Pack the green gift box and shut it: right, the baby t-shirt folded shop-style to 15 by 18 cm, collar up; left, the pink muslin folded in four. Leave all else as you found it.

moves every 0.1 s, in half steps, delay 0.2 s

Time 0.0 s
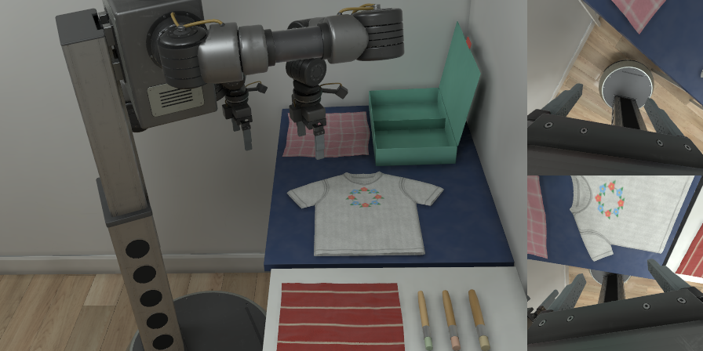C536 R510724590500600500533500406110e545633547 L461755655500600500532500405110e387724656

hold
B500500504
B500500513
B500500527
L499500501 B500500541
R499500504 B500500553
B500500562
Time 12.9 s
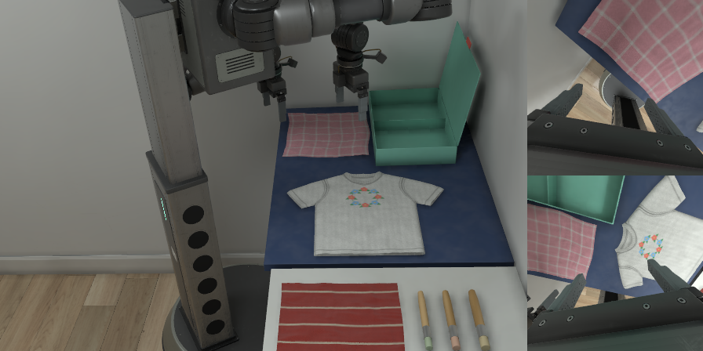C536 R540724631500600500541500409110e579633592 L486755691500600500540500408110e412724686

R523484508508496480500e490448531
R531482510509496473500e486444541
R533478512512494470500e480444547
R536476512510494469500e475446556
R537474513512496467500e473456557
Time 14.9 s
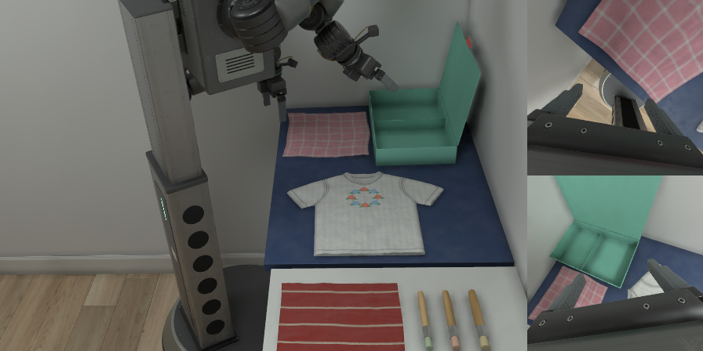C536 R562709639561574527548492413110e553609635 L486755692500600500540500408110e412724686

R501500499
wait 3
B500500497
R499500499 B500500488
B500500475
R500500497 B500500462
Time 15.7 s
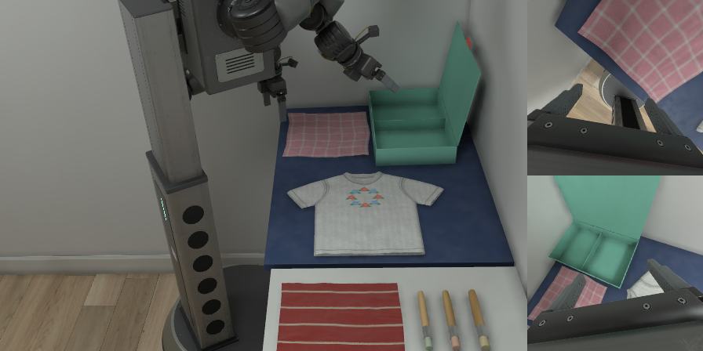C536 R562709639561574527548492413110e553609634 L486755691500600500539500408110e412724686

R501502496 B500500451
B500500441
R500500497 L501500499 B500500433
L501500499 B500500428
B500500424
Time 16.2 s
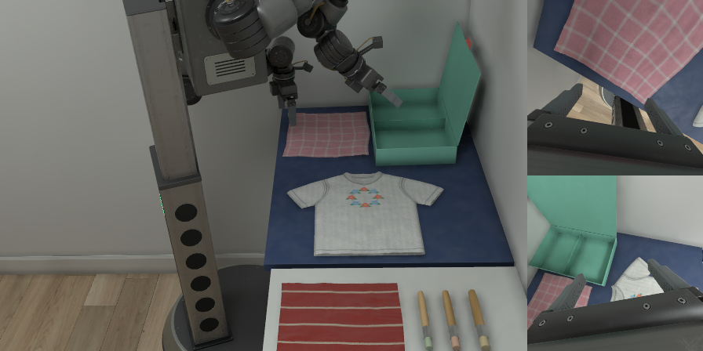C536 R563709618565574516532492406110e554609618 L497755683500600500523500403110e422724690

B500500423
R500500497 B500500425
B500500428
B499500435
B499500442
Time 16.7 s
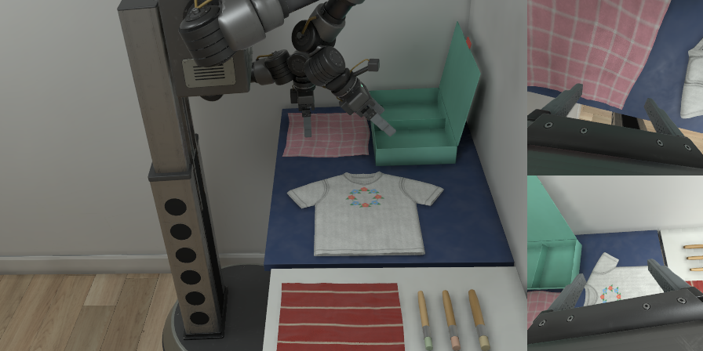C536 R556709584567574497505492400110e548609588 L511755666500600500495500400110e441724694

R500498503 B500500451
B500500463
R503500503 B500500477
L500500503 B500500490
hold
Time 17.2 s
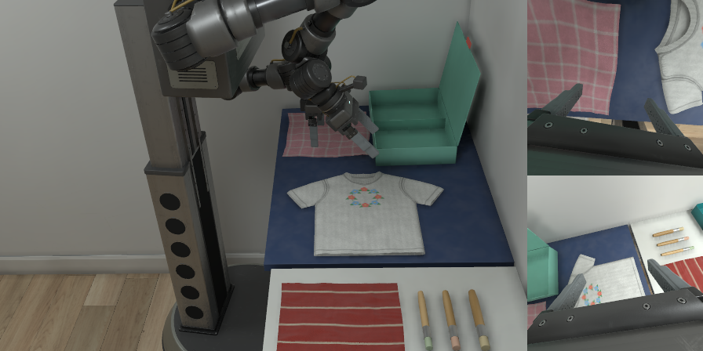C536 R547709564565574485486492401110e538609567 L517755652500600500477500403110e455724693

R500500503
hold
hold
hold
hold
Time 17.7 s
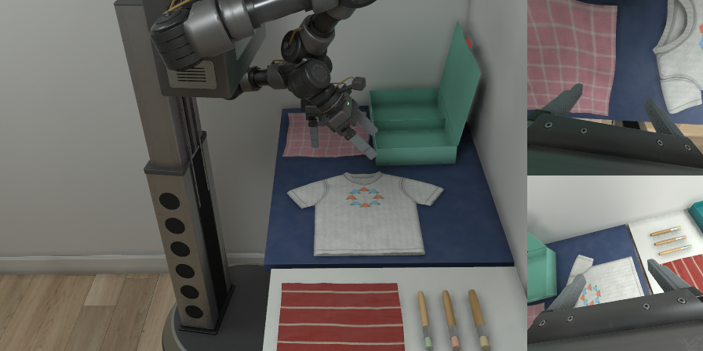C536 R547709564565574484485492401110e537609566 L518755652500600500476500403110e456724693

R500502500503504500500
R497504500508508500500
R496508499514516500500
R496514499518524501500e502514483
R494518500524532501500e505516474
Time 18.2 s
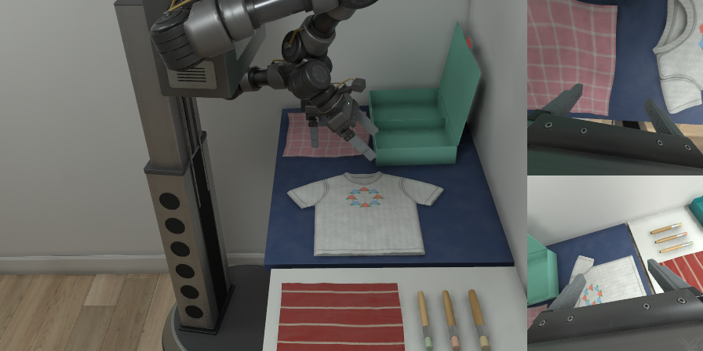C536 R546710564564575484479497402110e537609565 L518755652500600500476500403110e456724693

R493520499531540499500e506518467
R490524499537548499500e507518460
R487528499541554500500e506524456
R486530498544562500500e504528452
R484534496547570500500e503532450
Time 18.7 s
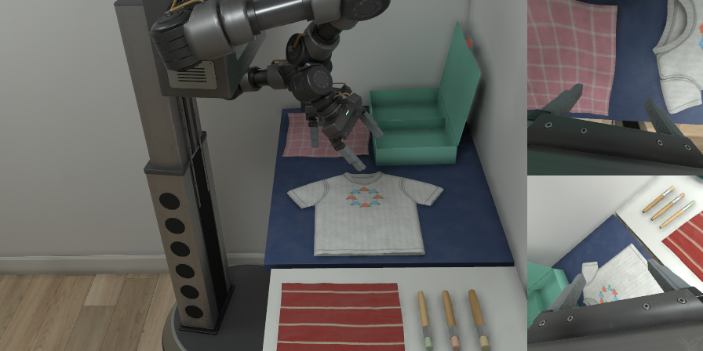C536 R545715564559579483449520416110e538613558 L518755652500600500476500403110e456724693

R484536496550578500500e501536443
R484536496552582500500e498538438
R481538496552588500500e495540435
R480538495551594501500e494544437
R480538492550600500500e489548435
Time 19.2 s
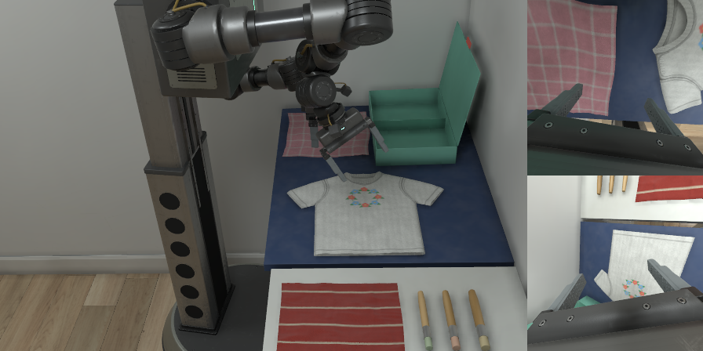C536 R541724563548586483413545480110e539622545 L518755652500600500476500403110e456724693

R478538491550604500500e486548430
R477540489547606500500e482550431
R478538488542608502500e481546433
R478536485541610503500e472544433
R478536485538610503500e468546434
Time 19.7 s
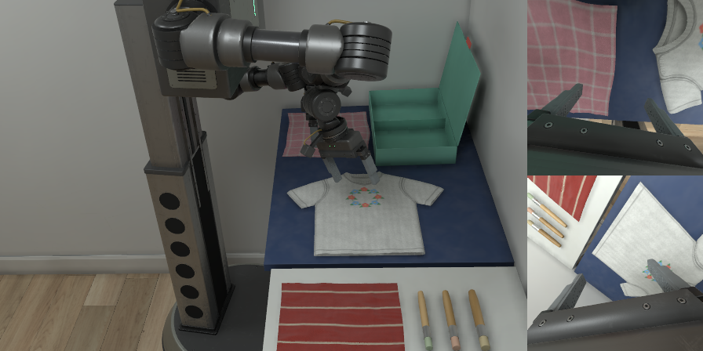C536 R535734561533593485439533572110e536633528 L518755652500600500476500403110e456724693

R480534484533610503500e468544437
R480532481528606505500e466540443
R478532479526604505500e463540443
R480530478523600505500e460538446
R482526478520596505500e460534452
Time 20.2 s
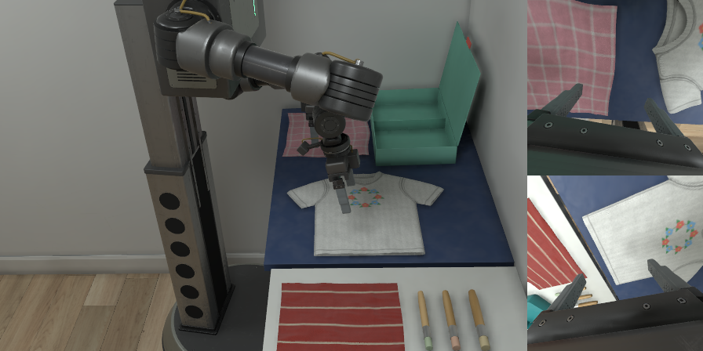C536 R530743556517598490528505596110e528645512 L518755652500600500476500403110e456724693

R482524478516590507500e462532456
R482522478513584507500
R482520478510576507500
R487516479509566505500
R487514482507560504500
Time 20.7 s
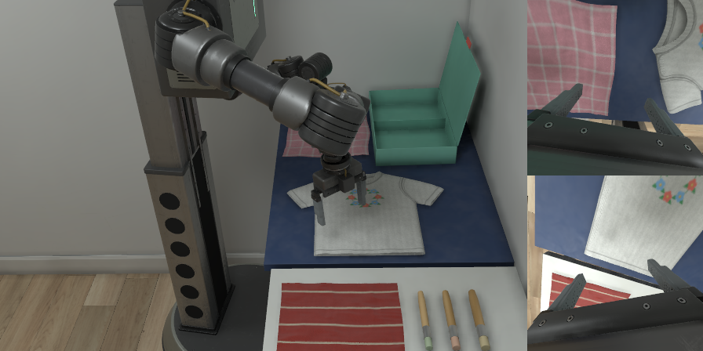C536 R525749551506600496589496545110e518653500 L518755652500600500476500403110e456724693

R488512483506550505500
R491510486504540504500
R494508489503532503500
R494506492501522501500
hold
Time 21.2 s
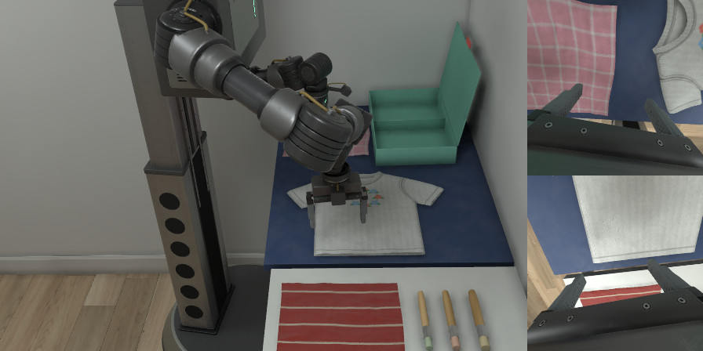C536 R522753546501600500600499500110e511657493 L518755652500600500476500403110e456724693

R499500499500502500500
hold
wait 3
L503498497
L514496488498504493500
L533490471495508485500
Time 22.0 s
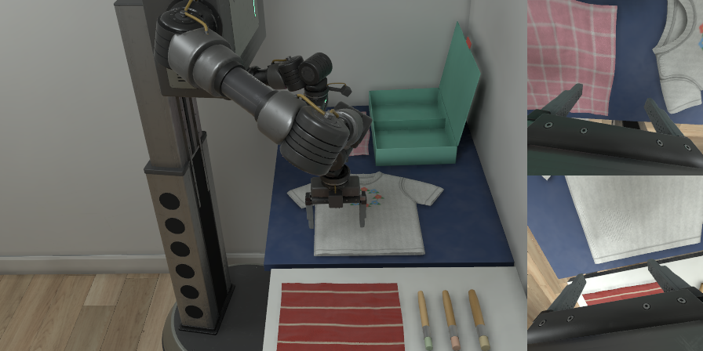C536 R522753545500600500600500493110e509658492 L518755652500600500476500403110e456724693

L552482450492514476500
L569472430489520468500
L578462408487526461500
L577450389482532455500
L568440375477538454500
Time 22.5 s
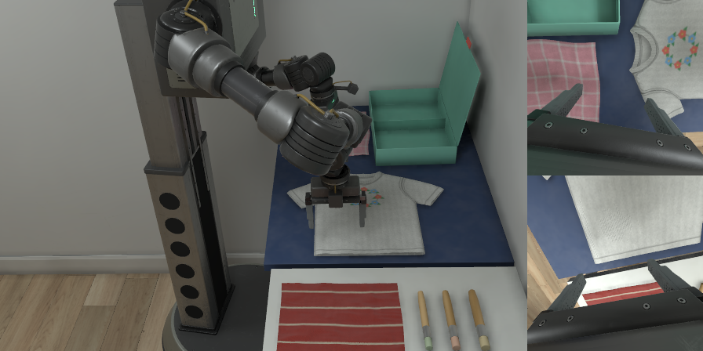C536 R522753545500600500600500493110e509658492 L529751640519598493465500406110e464726692

L552434363475544454500
L530434358473552456500
L503442365476558461500
L477458382479562470500
L456482407487564479500e620458506
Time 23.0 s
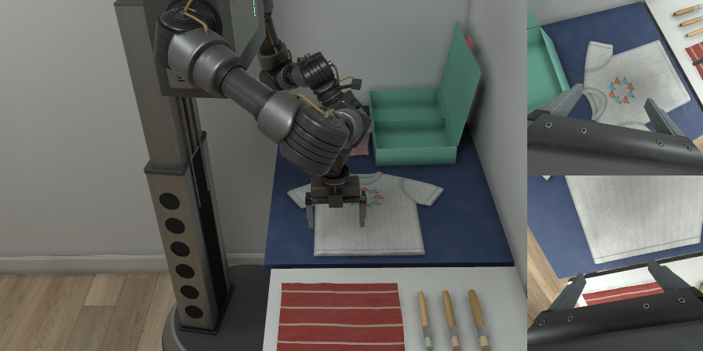C536 R522753545500600500600500493110e509658492 L542736607546580462433504426110e492725692

L440508438495566487500e612450506
L435532472507564496500e608442508
L444552510517556502500e605434514
L457562542524548506500e599430514
L472566567530540509500e588430514
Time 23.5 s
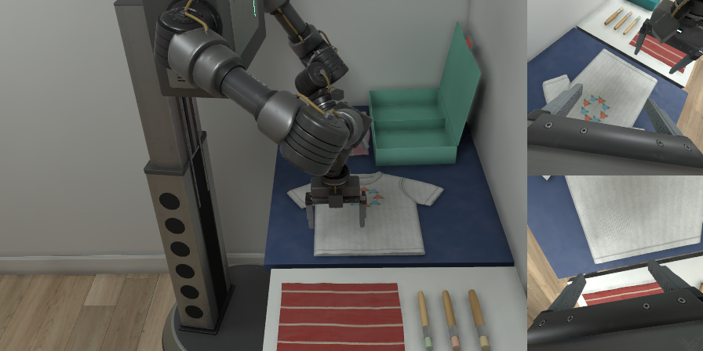C536 R522753545500600500600500493110e509658492 L530735590528573437405512471110e523714694

L487564584536532509500e577432512
L499554589536522509500e564436508
L505542585533514509500e551446507
L509532575529510508500e538456506
L510520556521506504500e526468502
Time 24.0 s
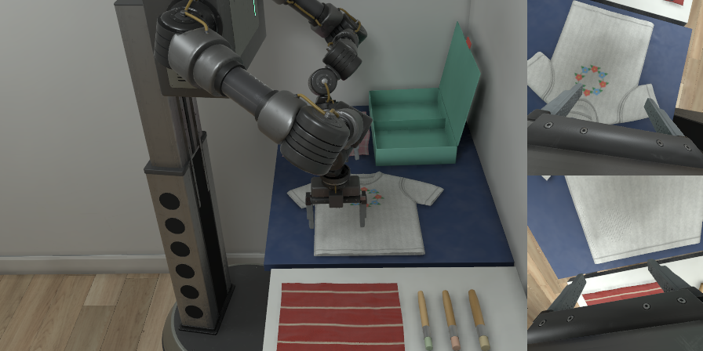C536 R522753545500600500600500493110e509658492 L526750608507589454400509501110e543697698

L507510531513504501500e516482498
L502504513e507492498
L500502503e503498497
hold
hold
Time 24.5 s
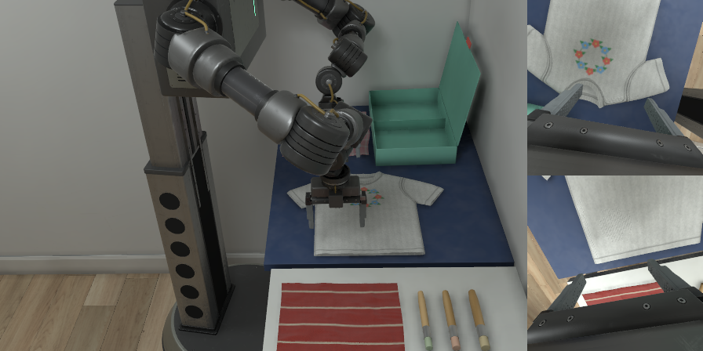C536 R522753545500600500600500493110e509658492 L528754618504594466400506507110e549690699

R500500500500500500496 L500500500500500500496
R500504500 L500502500501500501500
R500510500500502500482 L499508501504500501486e511488486
R499518501 L499518504510500501500e516484471
R501526501500500500482 L500524506516500501482e519484460
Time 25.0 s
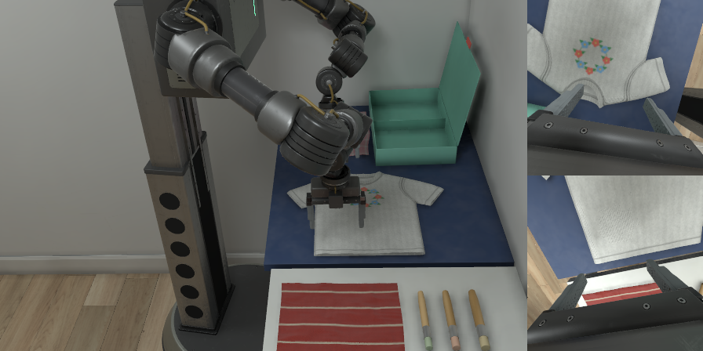C536 R522754545500600500600500493092e509658492 L528755619503594467400506507093e550690697

R501534501 L499530507520500502500e520482447
R500538503500500500479 L499534507523500502478e522476438
R499540501 L497538509524500503500e519476436
R499538501500500500486 L500536508524500503486e515476434
R500538500 L499536507521500504500e511480439
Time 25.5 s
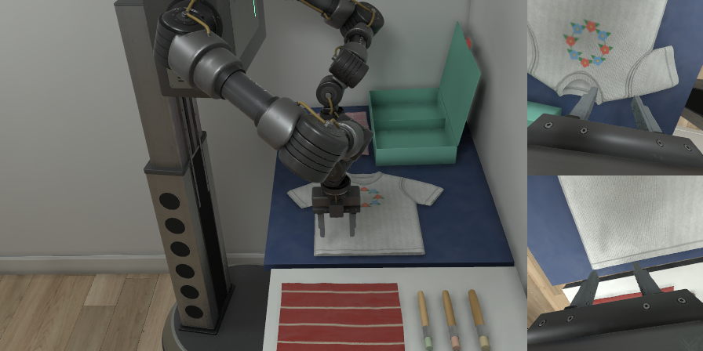C536 R522763546500600500600500492057e508664494 L527763620501599484400503507057e555685684

R500536500 L500534506518500501500e507484446
R500532500 L499532504513500501500e500494462
R499526501 L500526503510500501497e495504476
R499518501 L500520503
R500512500500500500497 L499512501503500500500
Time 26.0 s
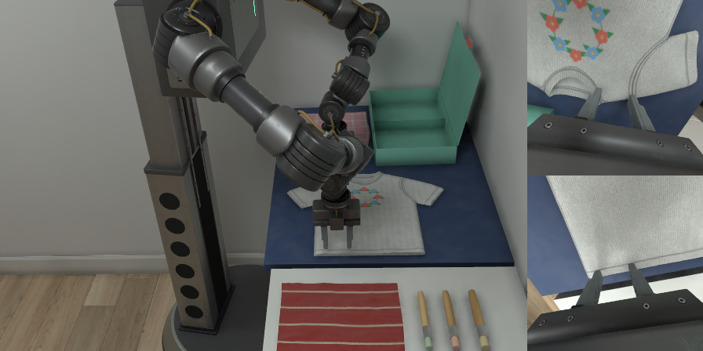C536 R522772546500600500600500493046e507669496 L527771622500600498400500507044e556682673

L500506500
hold
hold
hold
hold
hold
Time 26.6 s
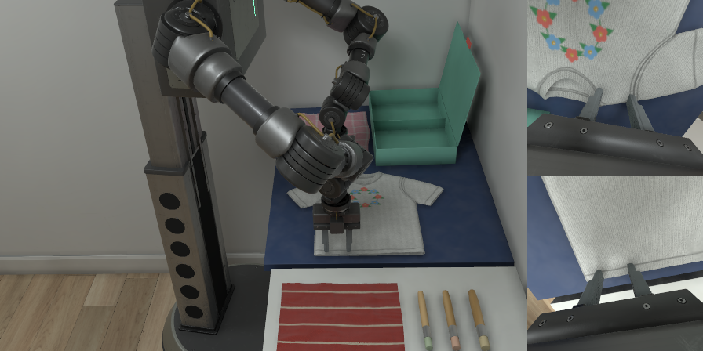C536 R522773546500600500600500493043e507670496 L527773622500600500400500507044e555683672

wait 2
R500502500 L500502500
R499504501
R499506501 L500504500
R500506500 L500506500
R500504500 L499506501
R500504500 L499504501
R500504500 L500504500
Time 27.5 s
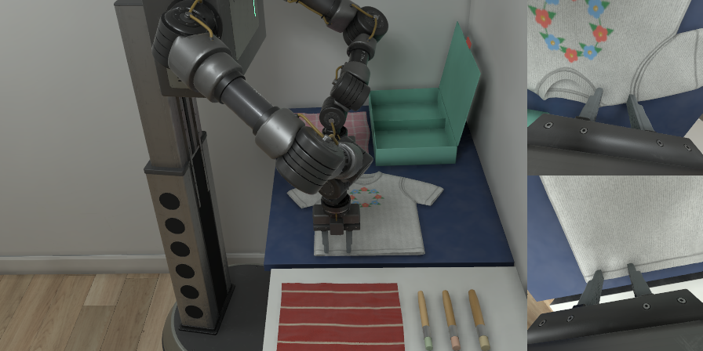C536 R522774546500600500600500493043e506671496 L527774622500600500400500507044e555684672

R500506500 L500506500
R500506500 L500506500
R500506500500500500495 L500506500500500500494
hold
R500504500
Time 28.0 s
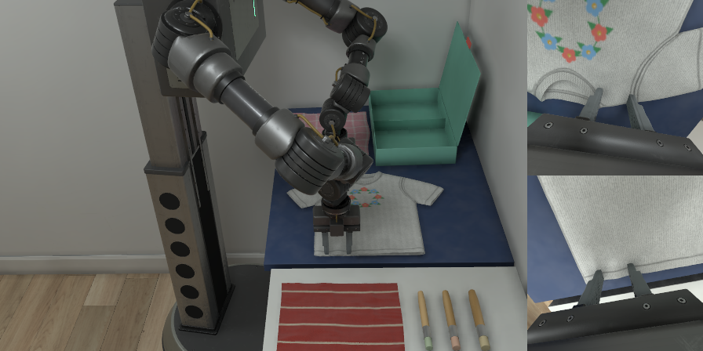C536 R522775546500600500600500493043e506672496 L527775622500600500400500507044e554684672

R500504500
R500504500500500500496 L500506500501500501497
hold
R500506500501500501496 L499504501500500500495
hold
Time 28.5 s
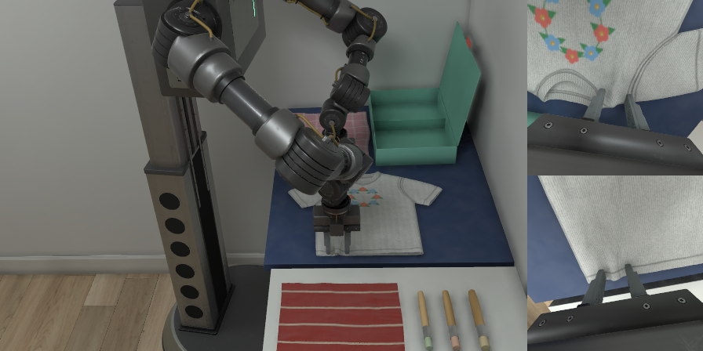C536 R522775546500600500600500492035e506672497 L527775622500600500400500507035e554684672

R500504500500500500496 L499504501500500500496
hold
R499504499500500500495 L500504500501500501496
hold
R499506499500500500496 L501504501500500500496
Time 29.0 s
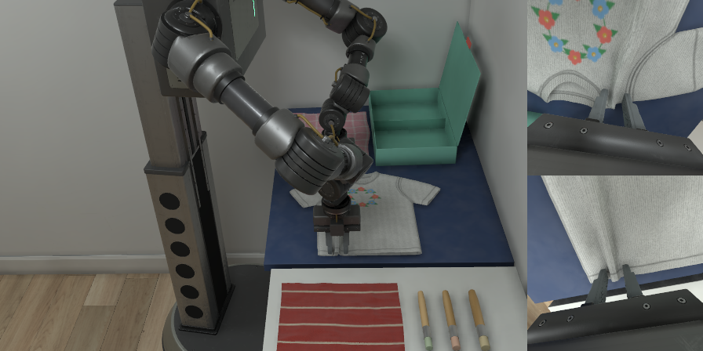C536 R522775546500600500600500492023e506672496 L527775622500600500400500507023e554684672

hold
R500504500499500501496 L499504501499500501495
hold
R500506500500500500495 L500506500501500501497
hold
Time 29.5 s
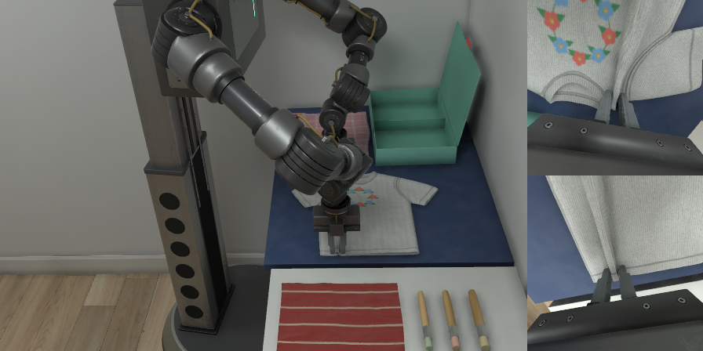C536 R522775546500600500600500492015e506672497 L527775622500600500400500507015e554684672

R499504499501500501497 L500504500500500500497
hold
R499506499500500500497 L499504501500500500497
hold
L499506501
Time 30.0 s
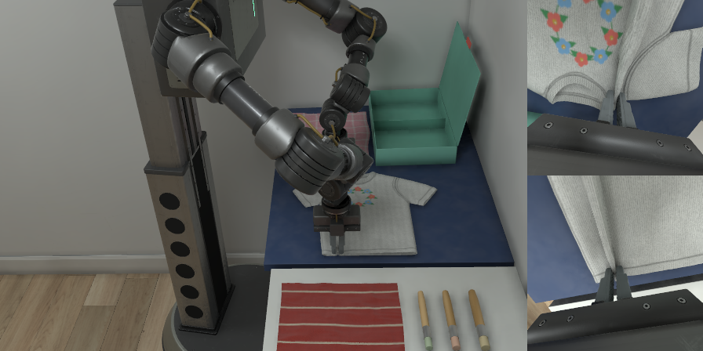C536 R522775546500600500600500492004e506672497 L527775622500600500400500507004e554684672

R499504499
hold
R499506499500500500490 L500504500501500501490
hold
hold
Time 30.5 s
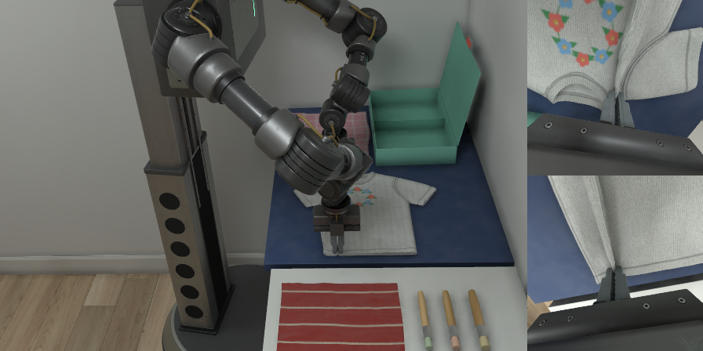C536 R522775546500600500600500492003e506672496 L527775622500600500400500507004e554684672

hold
hold
R499504499
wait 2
R501500499500500503500 L501500501
R503492497 L503492503
R506480497 L506480503e514476500
R511468497 L511466502e524458492
R518458498 L518456501e528450493
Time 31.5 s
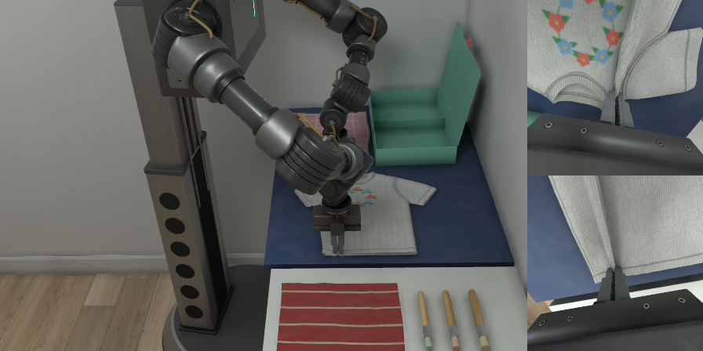C536 R522774546499600500600501492003e507671496 L528774622500600500400500507004e555683672

R525454496 L525452499500500500500e529444492
R534450496 L534450499e531438493
R539452496 L538452497e527442498
R542454499 L542454499e521452506
R544456497 L544454497e519454509
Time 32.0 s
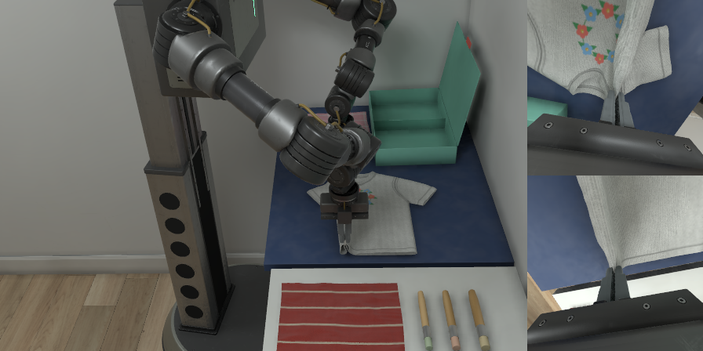C536 R528763545499600500600501492003e510662495 L534763622500600500400500507004e562668670

R544456497 L544456497e521440504
R544456497 L544456497e520436499
R544458497 L541458497e516446504
R542458496 L541458497
R542458496 L544458497
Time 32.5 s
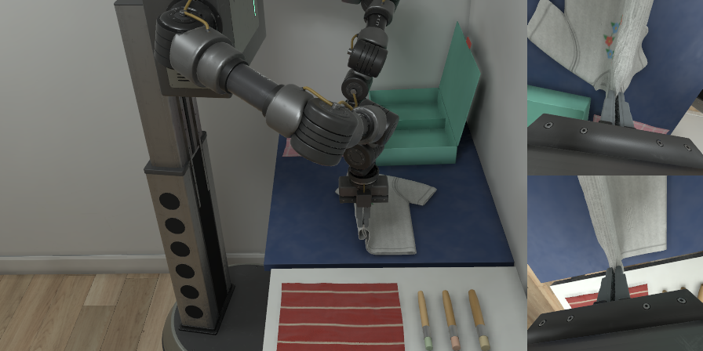C536 R538752544499600500600501492003e514655496 L544752621500600500400500507004e566657671

R544460497 L545460499
R541466497 L540466499
R534472499 L532470498
R524480498 L524478498
R516488498 L517486499
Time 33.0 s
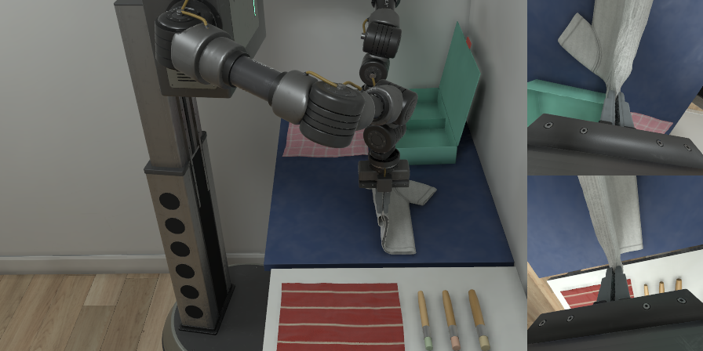C536 R549742543499600500600501492003e518648499 L555742620500600500400500507004e569647673

R507494498
hold
L500500500
R500500500
L500500500
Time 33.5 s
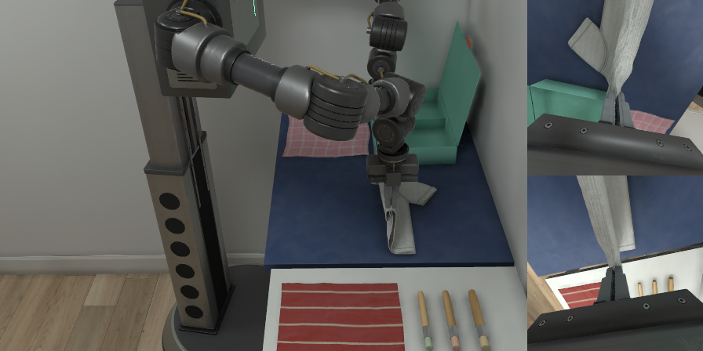C536 R553739543499600500600501492003e519646500 L559739620500600500400500507004e569645674

hold
hold
hold
hold
hold
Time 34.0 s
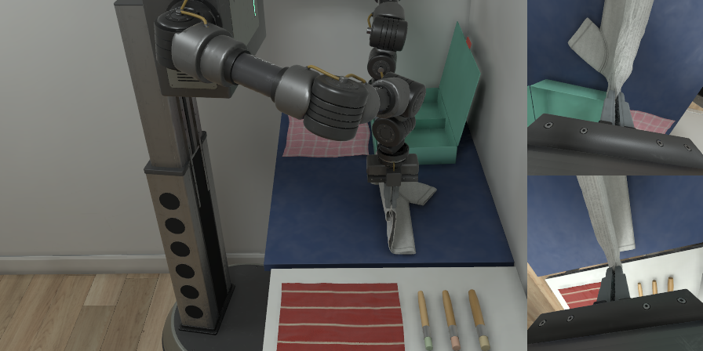C536 R553739543499600500600501492003e520646500 L559739620500600500400500507004e569645674

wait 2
R497502500500500497500 L497502500500500497500
R493506502500500494500 L493506502500500494500
R484512502500500489500 L486514500500500489500
R479518502498500484500 L480520501498500484500
R475524501498500479500 L475524501498500479500
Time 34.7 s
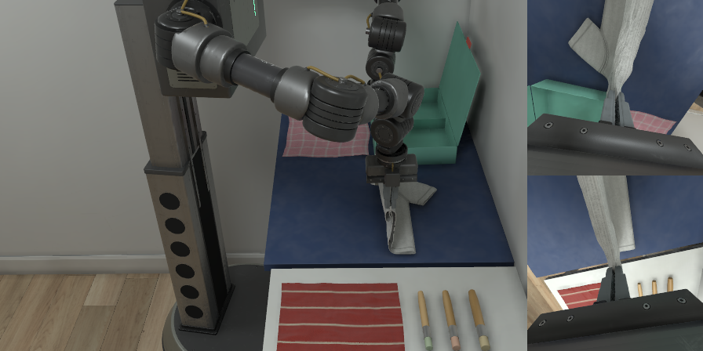C536 R553740543501600500600499492003e519646499 L558740620502600500400502507004e569645673

R473526502498500476500 L472526501498500476500e493508461
R468526502499500477500 L469526501498502479500e491498448
R465524503499500480500 L469524501499502483500
R465522503498500484500 L466522501500500486500
R468522502498500487500 L465522503500498489500
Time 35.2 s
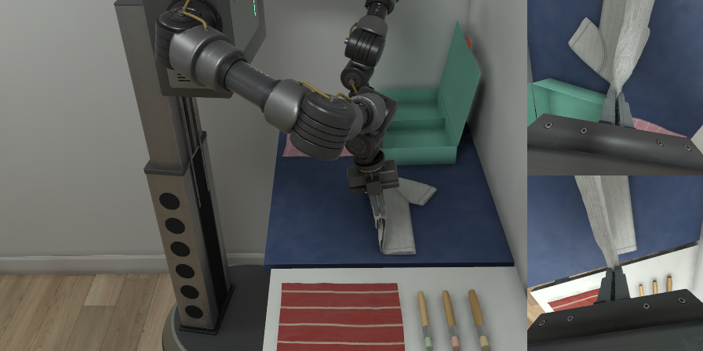C536 R546745544518598499598482493003e512652493 L552746620519598498402519507004e568648666

R465522503500500489500e478520488 L465522505500500489500e483516448
R465522503500500489500e477522487 L466522504500500489500e478506438
R465520503500500489500 L465520503500500489500e475510439
R465522500498500490500 L463520501500500489500
R466524501500500492500 L465522503500500492500
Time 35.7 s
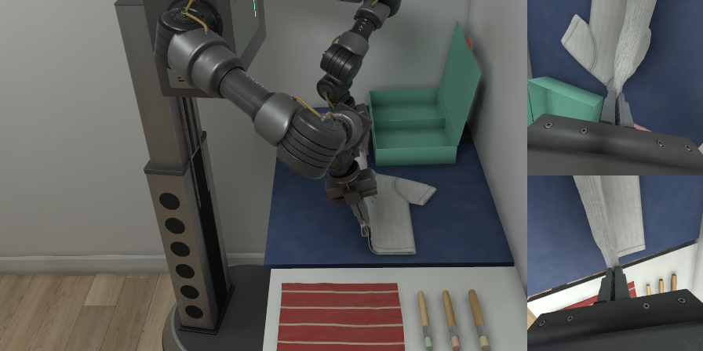C536 R538751545530595498595470493003e507659490 L543751621530595497405530507004e564652654

R466524504500500494500 L466524504500500494500
R466522504500500494500 L466524504500500494500
R468520502 L469522504500500494500
R477514501500500497500 L479514502
L490506502
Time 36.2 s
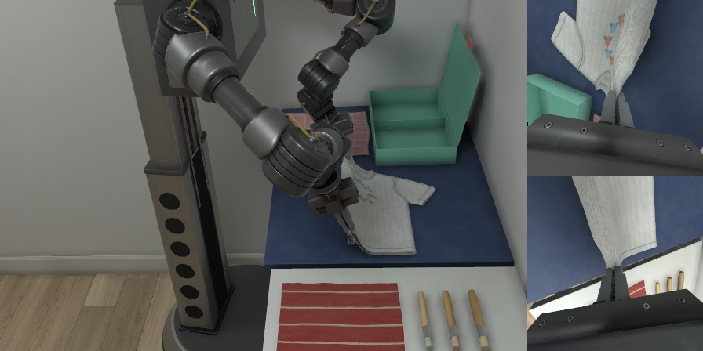C536 R529757545536593497593464493003e500666487 L534757621536593497407536507004e557660643

hold
hold
hold
hold
hold
